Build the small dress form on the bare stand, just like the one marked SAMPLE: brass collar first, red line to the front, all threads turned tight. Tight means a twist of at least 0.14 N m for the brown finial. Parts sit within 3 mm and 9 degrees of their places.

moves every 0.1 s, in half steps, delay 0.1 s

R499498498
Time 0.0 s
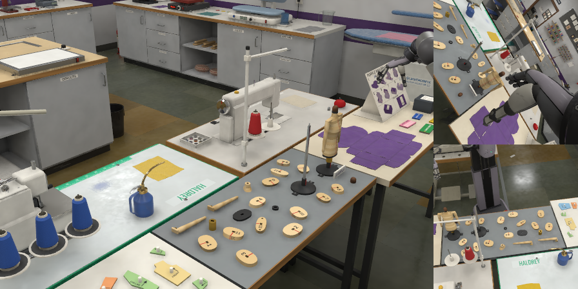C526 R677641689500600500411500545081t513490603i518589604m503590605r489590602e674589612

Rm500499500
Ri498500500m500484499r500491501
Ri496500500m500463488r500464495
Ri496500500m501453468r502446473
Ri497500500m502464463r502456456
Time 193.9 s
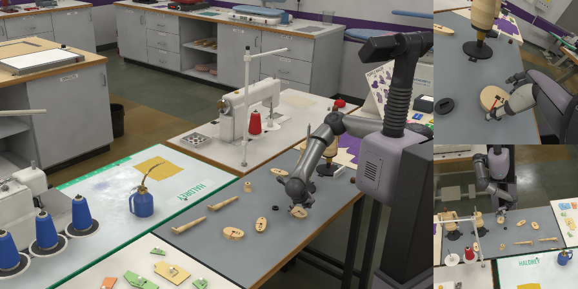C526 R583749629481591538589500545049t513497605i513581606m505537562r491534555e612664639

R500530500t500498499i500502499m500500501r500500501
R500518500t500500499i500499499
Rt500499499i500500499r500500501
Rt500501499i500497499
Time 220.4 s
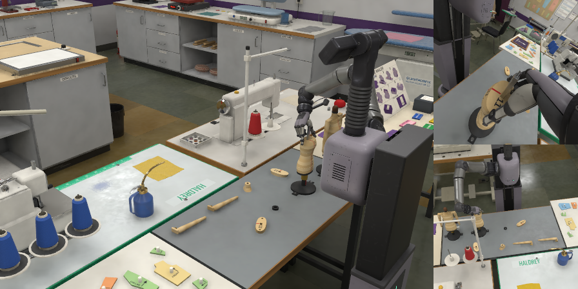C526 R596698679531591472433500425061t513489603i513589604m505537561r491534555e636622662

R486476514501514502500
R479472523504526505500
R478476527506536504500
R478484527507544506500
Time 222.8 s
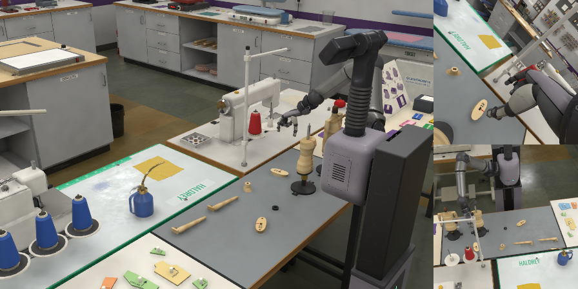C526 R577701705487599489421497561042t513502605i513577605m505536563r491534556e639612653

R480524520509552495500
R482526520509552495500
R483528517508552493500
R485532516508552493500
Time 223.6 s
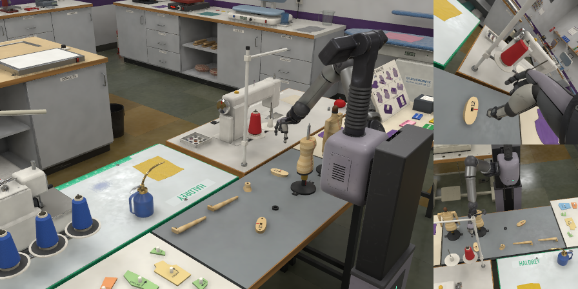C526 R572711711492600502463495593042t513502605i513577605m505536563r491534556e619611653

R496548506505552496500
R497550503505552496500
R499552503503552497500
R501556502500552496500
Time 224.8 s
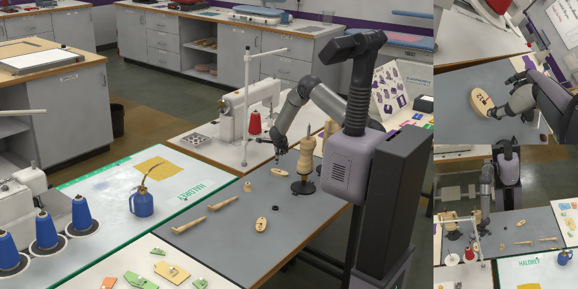C526 R573739712503600506546493588042t513502605i513577605m505536563r491534556e587635654

R502544495502522499500
R502530495502514499500
R500520496
R501510497500504500500
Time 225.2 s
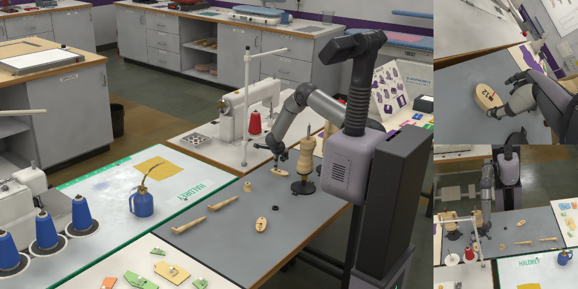C526 R574745712504600507555492583042t513502605i513577605m505536563r491534556e586641655

hold
hold
hold
R501516497
R501532497t500501499i500497500
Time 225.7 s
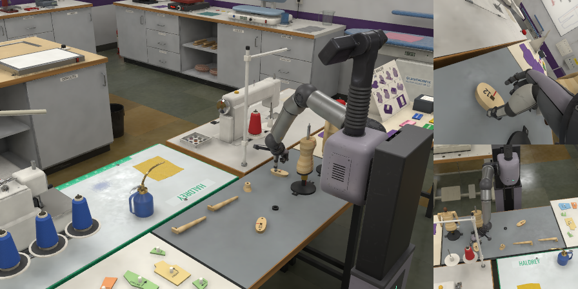C526 R574746712504600506556492583042t513502605i513577605m505536563r491534556e586642656

R501542497t500502499
R500540500t500503499i500494500
R499530498t500504500i500494500
R499516498t500505500i500494500
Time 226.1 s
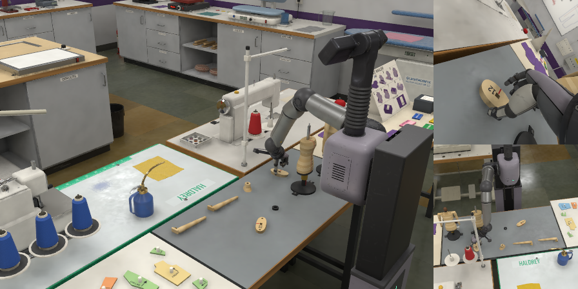C526 R574752712504600506556492583039t513504604i513574605m505536563r491534556e585647656

Rt500505500i500494500
Rt500504500i500495500
Rt500504500i500495500
Rt500505500i500495500
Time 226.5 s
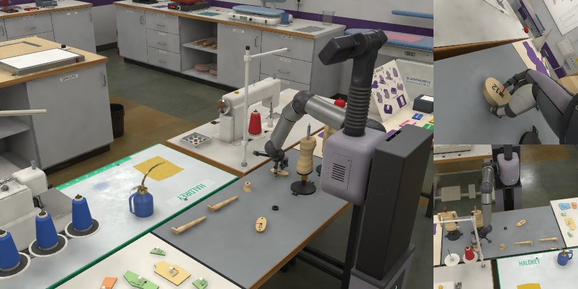C526 R574754712504600506556492583029t513509604i513566605m505536563r491534556e585649656

Ri500495500
Ri500496500m500500499
Rt501510499i501490498m500500498r500500498
Rt501517498i502484497m500500497
Rm500500497r500500497
Rt501519497i502483496m500500497
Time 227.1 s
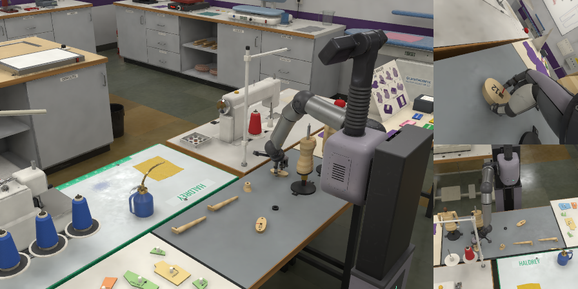C526 R574754712504600506556492583025t513512604i513563605m505537560r492534554e585649656

R501496497i502482496m500500497r500500498
R502476495500504500500r500500498
R504452492500510500500m500500497r500500498
R507426485500524500500
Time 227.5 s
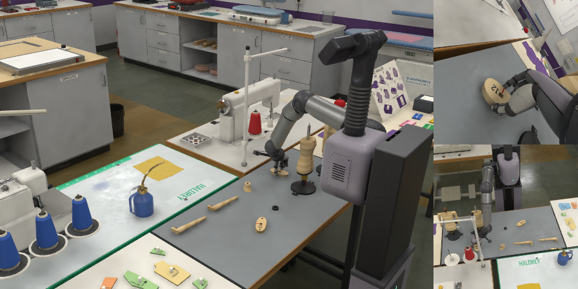C526 R574752712504600506556492582025t513512604i513563605m505537557r492534551e585648656

R511412479500536500500m500500497r500500498
R514408474500544500500e517434489
R515408471500548500500
R516410468500550500500m500501499r500501498
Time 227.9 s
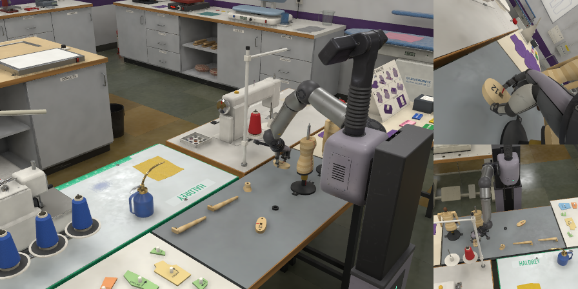C526 R576740709505600506571492570025t513512605i513563605m505537554r492534549e587639656

R515410467500552500500
R518408468500552500500
R518406468500552500500
R518402468500552500500m500500499r500501499
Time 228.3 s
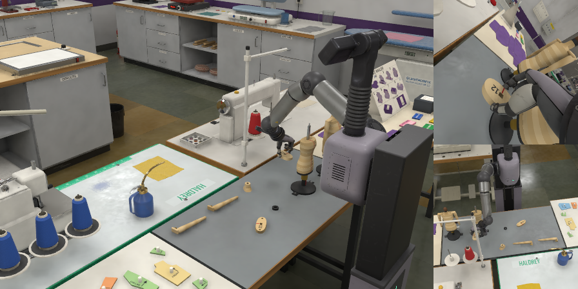C526 R578726704506600505587492548025t512512605i513563605m505538553r492535548e591630654

R517402466500552500500
R517400466500552500500e525452482
R518400468499552498500e525456480
R518398468499552498500e525458480
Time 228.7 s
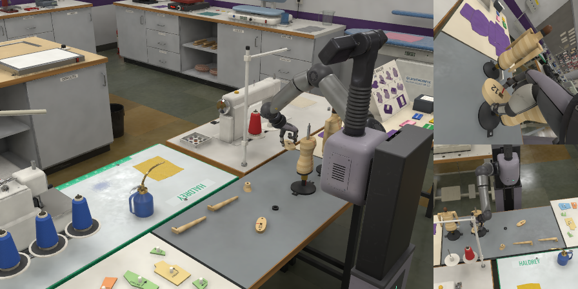C526 R581710699507600503597493522025t512512605i513563605m505538552r491536547e596621652

R516398468500552500500e527460481
R516396468500552500500e529462481
R516394468498552501500e529464481
R518396468497552499500
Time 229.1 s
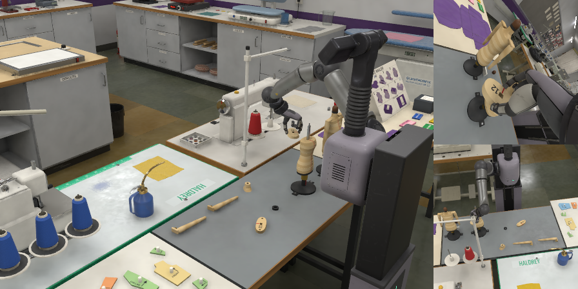C526 R584695695507600501600493494025t512512605i513563605m505538552r491536547e600615648

R520400467497552499500
R523412466497552499500
R528426462498552501500
R535444457498552501500
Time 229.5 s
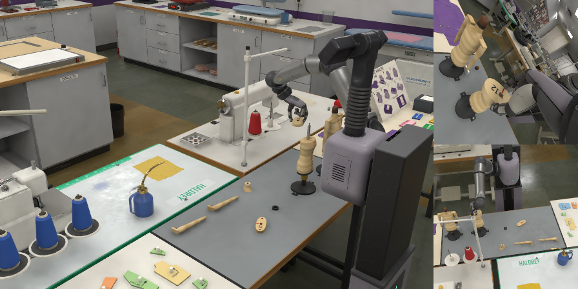C526 R588678689507600498593492463025t512512605i513563605m505538552r491536547e606608645

R538460454500550500500
R539476456500546500500
R534490459499538498500e546482498
R527502469498530501500
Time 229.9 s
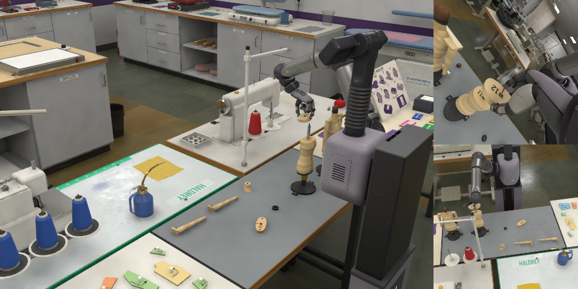C526 R593673683506600496582493443025t512512605i513563605m505538552r491536547e611605643

R518508478498520501500
R510510486500512500500
R505508492
hold
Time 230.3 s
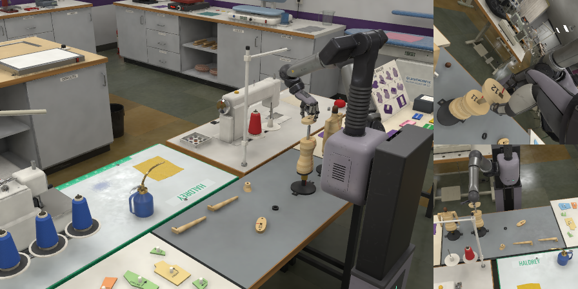C526 R596675680506600495575493434025t512512605i513563605m505538552r491536547e616604643

R500502496
hold
Rt502518497i501483496r500501500
hold
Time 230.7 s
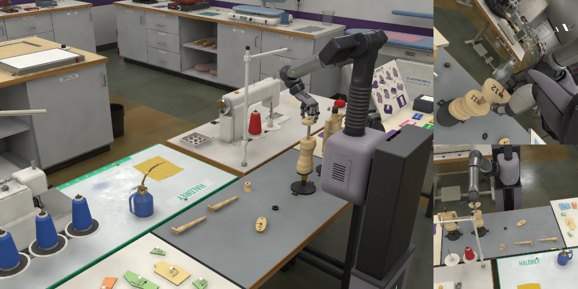C526 R596675680506600495574492434025t513512605i513563605m505538552r491536547e616604643

hold
R501502497500502500500
R503506497499506503500e512504508
R502510495499508503500e518506513
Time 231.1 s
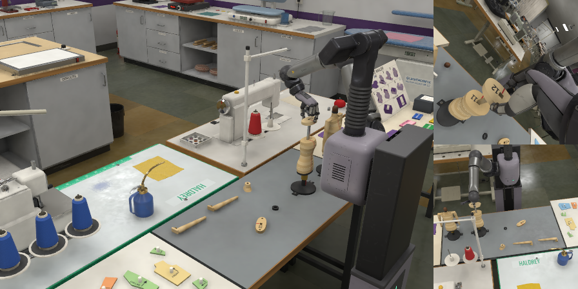C526 R596676680506600495574492433025t513512605i512562605m505538552r491537547e616604644

R502512495e519508516
R500514496e516508515
R499514498
R499514498
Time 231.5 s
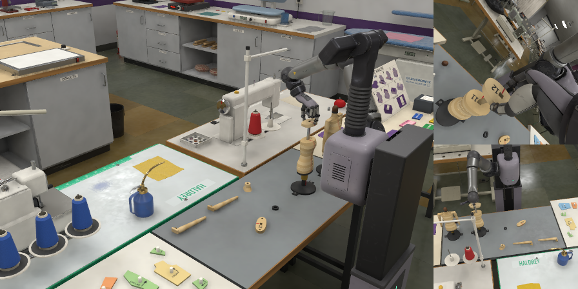C526 R596678679504600494572493431025t513512605i512562605m505538552r491537547e619605646

R499514498
R499514496
R499514496
R499514496t500519496i503483496e508508510
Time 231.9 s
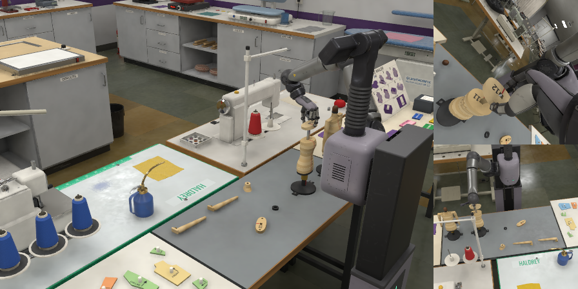C526 R596680679505600494572493431025t514512605i512562605m505538552r491537547e619606647

R499512498e509508512
hold
hold
hold
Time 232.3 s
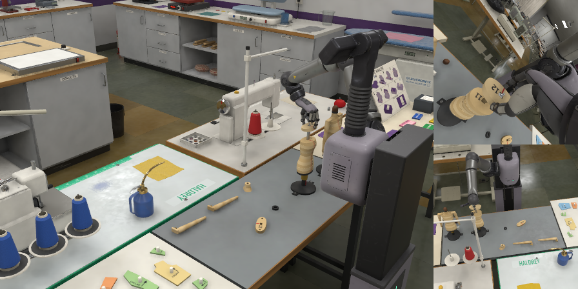C526 R596682679504600494572493431025t513513604i513563605m505538552r491537547e620607648

hold
R499498496505500496500
R498496494512500491500
R495496493519498482500
